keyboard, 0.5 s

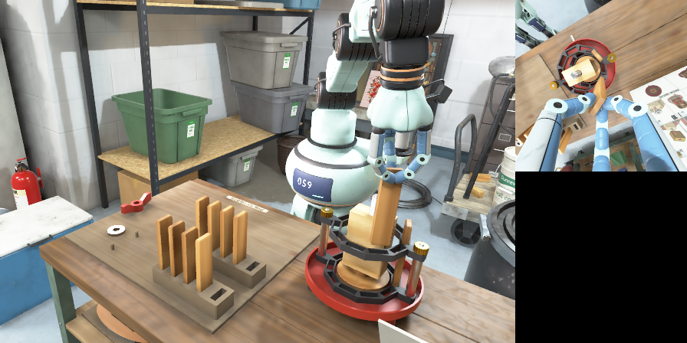R 233 240 570, 14 99 9, -6 10 -99, 6, tips 0 -17 147, 6 6 145, -7 6 145. Base. Camera 549, 2 39 92, 100 -4 0

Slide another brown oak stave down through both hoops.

> f15 s3 k1 q2 x6 thumb 0 1 -1 index 1 0 0 middle -1 0 0
